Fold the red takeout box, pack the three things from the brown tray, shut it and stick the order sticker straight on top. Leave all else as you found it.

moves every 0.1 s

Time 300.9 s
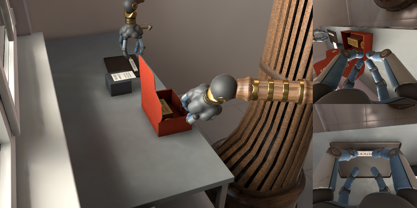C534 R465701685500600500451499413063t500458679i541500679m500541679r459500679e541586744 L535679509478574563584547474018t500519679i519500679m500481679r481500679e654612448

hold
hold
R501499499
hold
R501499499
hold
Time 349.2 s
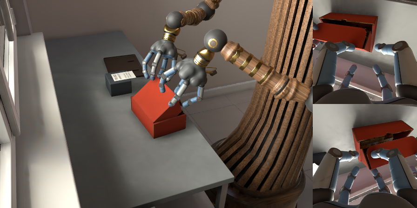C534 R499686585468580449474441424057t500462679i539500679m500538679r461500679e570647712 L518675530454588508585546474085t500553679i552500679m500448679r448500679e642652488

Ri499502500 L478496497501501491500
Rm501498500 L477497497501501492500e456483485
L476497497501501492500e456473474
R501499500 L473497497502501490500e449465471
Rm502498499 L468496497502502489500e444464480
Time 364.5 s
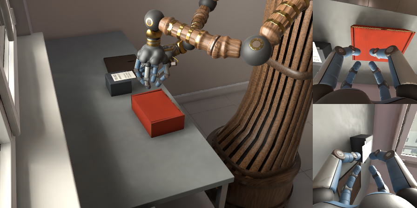C534 R482696630413537469451434557043t500469679i531500679m500531678r468500679e579647748 L494682569494600496596505472043t500532679i532500679m500469679r469500679e590622522

R490513496500499500500e486499493
R486513495
R486509495
R487504495
R487501495
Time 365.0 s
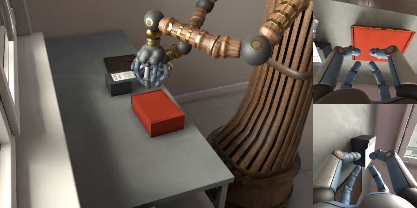C534 R474702628413538468451434557043t500469679i531500679m500531678r468500679e574648743 L494682569494600496596505472043t500532679i532500679m500469679r469500679e590622522

R486500495
R488500494
R494499497
R499499499
R501499500
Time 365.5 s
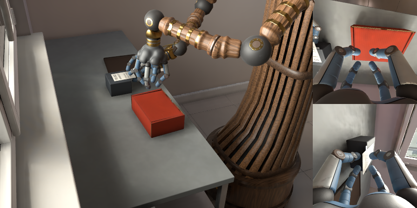C534 R469703626413538468451434557043t500469679i531500679m500531678r468500679e572649740 L494682569494600496596505472043t500532679i532500679m500469679r469500679e590622522

Rt500502500i497500500m500498501r503500500
Rt500505500i495500500m500496501r505500500
Ri494500500m500495500r505500500
Rt500505500i494500500m500494500r506500500
Rt500505500i494500500m500494500r506500500
Rt500505500i494500500m500494500r506500500
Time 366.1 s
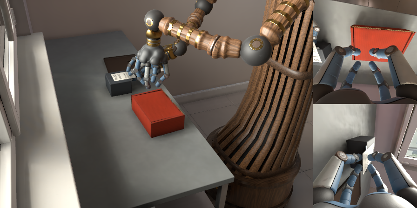C534 R469703626413538468451434557030t500476679i524500679m500525679r476500679e572649740 L494682569494600496596505472043t500532679i532500679m500469679r469500679e590622522

Rt500505500i494500499m500494499r506500499
Rt500505500i494500499m500494499r506500499
Rt500505500i494500500m500494500r506500500
Rt500505500i495500500m500495500
Rt500505500i495500500m500495500r505500500
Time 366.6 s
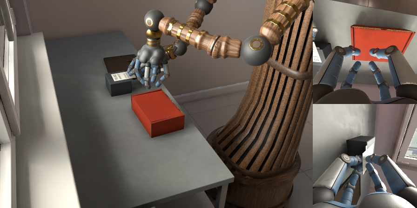C534 R469703626413538468451434557013t500484679i516500679m500516679r484500679e572649740 L494682569494600496596505472043t500532679i532500679m500469679r469500679e590622522

Rt500505500i499500500m500494500r506500500
Rt500505500m500499500r506500500
Rt500500499r506500499
Rt500502499i497500498m499496498r504500498
Rt500505497i492500496m499491496r507500495
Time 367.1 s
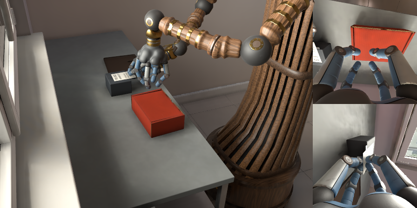C534 R469703626413537468451434557008t500487679i515501680m501514680r488500680e572649740 L494682569494600496596505472043t500532679i532500679m500469679r469500679e590622523

Rt500508496i488499494m499487494r511500493
Rt500509495i486499493m499485492r514500492
hold
hold
hold
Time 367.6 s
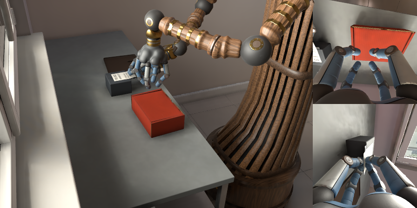C534 R469702626413537468451434557004t500489678i513501679m501512679r489501679e572649740 L494682569494600496596505472043t500532679i532500679m500469679r469500679e590622523

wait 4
Rm498487492
Ri488498493
hold
hold
Rm498487493
hold
hold
R500495499 L499499495
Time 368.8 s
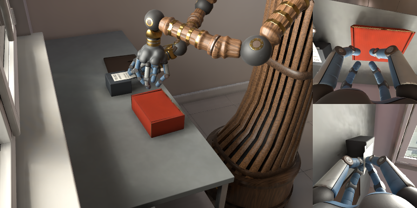C534 R469702626413537468451434557003t500489678i512501679m501512679r489501679e572649740 L494682569494600496596505471043t500532679i532500679m500469679r469500679e590622523

R499490499 L496499490500501500500
R498486498i489499494 L494499486
R496483498i491501495r514503492 L493499483500502500500
R496482497m500489494e491495501 L491499479500502501500
R497483498i490501494 L490499476500502501500
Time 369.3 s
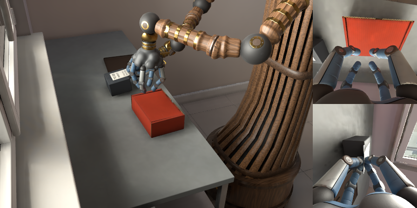C534 R467696625413538468450435557002t500488679i511499678m500510678r488498680e569647741 L489682560494600497595505469043t500532679i532500679m500469679r469500679e589620521

R498482498r514504491 L489498475500502500500
R499481498 L490498477500502500500
R499483499r514502492 L492499480500502501500
R498488499 L492500482500502501500
R497487499 L493499485
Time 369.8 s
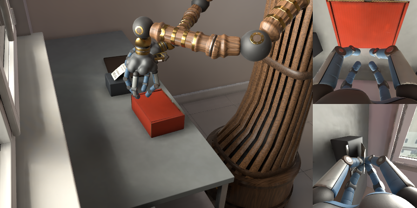C534 R465689624413538468451434557002t500488679i511499678m500510678r489499679e567645742 L484682549494600497594505465043t500532679i532500679m500469679r469500679e588616519

R498484499t500506497i493501497m500493496r509501495 L495499490500501500500
R500479499e490494502 L499499495
R501476499
R501484500 L502499500
R501494500
